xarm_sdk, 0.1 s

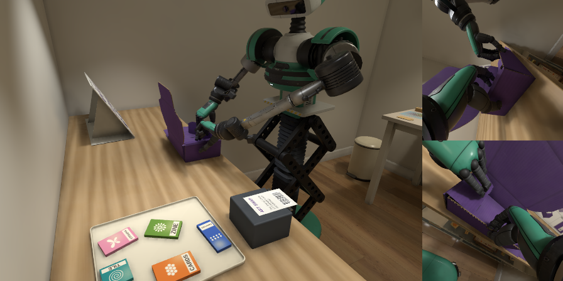R 409 -69 60, -10 0 -99, 99 2 -10, 0, tips 15 42 123, 21 54 125, 4 54 123, -12 52 122, -28 53 109. L 492 43 64, 45 -45 -77, 22 89 -39, 50, tips 14 -15 125, 24 -84 126, 6 -74 126, -10 -41 66, -22 -39 60. Base. Camera 857 893 475, -40 -83 -39, -90 43 1
right.set_servo_cartesian([408.7, -69.0, 60.3, -174.0, -0.1, 91.1])
right.set_gripper_position(0)
right.move_thumb(15.5, 41.9, 123.1)
right.move_index(21.1, 54.0, 125.2)
right.move_middle(4.2, 53.7, 123.5)
right.move_ring(-12.4, 52.3, 121.5)
right.move_little(-27.9, 52.9, 109.4)
left.set_servo_cartesian([492.5, 43.0, 64.1, -153.2, 30.4, -179.6])
left.set_gripper_position(439)
left.move_thumb(14.2, -14.8, 124.8)
left.move_index(24.0, -84.3, 125.5)
left.move_middle(6.0, -74.5, 125.7)
left.move_ring(-9.6, -40.7, 65.7)
left.move_little(-21.7, -39.4, 59.6)
base.move(0.0, 0.0, 0.0)

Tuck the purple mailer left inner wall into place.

right.set_servo_cartesian([406.8, -68.9, 56.0, -173.7, -0.1, 91.0])
right.move_thumb(19.4, 77.7, 102.2)
right.move_index(19.5, 29.0, 112.2)
right.move_middle(5.1, 45.7, 119.7)
right.move_ring(-11.5, 46.5, 119.3)
right.move_little(-27.8, 52.1, 109.4)
left.set_servo_cartesian([491.9, 41.1, 59.7, -157.5, 33.1, -182.4])
left.set_gripper_position(359)
left.move_thumb(15.2, -21.8, 123.8)
left.move_index(23.0, -75.3, 124.5)
left.move_middle(6.0, -74.5, 124.7)
left.move_ring(-9.6, -40.7, 64.7)
left.move_little(-20.7, -39.3, 58.6)
